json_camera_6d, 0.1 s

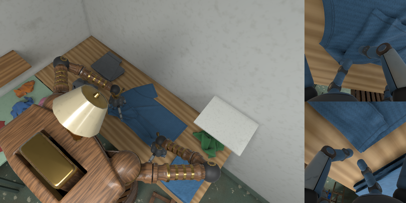R 46 413 1676, -6 49 87, 77 57 -27, 22, tips 0 -21 179, 146 0 157, 0 21 179, -146 0 158. L -304 48 1845, -6 49 87, 95 -25 20, 30, tips 0 25 179, 145 0 158, 0 -24 178, -145 0 158. Base. Camera 2520, 6 -49 -87
{"right": {"position": [0.046, 0.413, 1.676], "rotation": [0.633, -0.655, 0.412, 0.772, 0.574, -0.274], "gripper": 0.022, "thumb": [0.000, -0.021, 0.179], "index": [0.146, 0.000, 0.157], "middle": [0.000, 0.021, 0.179], "ring": [-0.146, 0.000, 0.158]}, "left": {"position": [-0.304, 0.048, 1.845], "rotation": [-0.317, -0.836, 0.448, 0.947, -0.249, 0.205], "gripper": 0.030, "thumb": [0.000, 0.025, 0.179], "index": [0.145, 0.000, 0.158], "middle": [0.000, -0.024, 0.178], "ring": [-0.145, 0.000, 0.158]}, "base": [0.000, 0.000, 0.000]}

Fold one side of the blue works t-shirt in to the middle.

{"right": {"position": [0.045, 0.413, 1.676], "rotation": [0.633, -0.655, 0.411, 0.772, 0.574, -0.274], "gripper": 0.022, "thumb": [0.000, -0.021, 0.179], "index": [0.146, 0.000, 0.157], "middle": [0.000, 0.021, 0.179], "ring": [-0.146, 0.000, 0.158]}, "left": {"position": [-0.324, 0.058, 1.841], "rotation": [-0.459, -0.787, 0.411, 0.886, -0.375, 0.272], "gripper": 0.030, "thumb": [0.000, 0.024, 0.179], "index": [0.145, 0.000, 0.158], "middle": [0.000, -0.024, 0.179], "ring": [-0.146, 0.000, 0.158]}, "base": [0.000, 0.000, 0.000]}
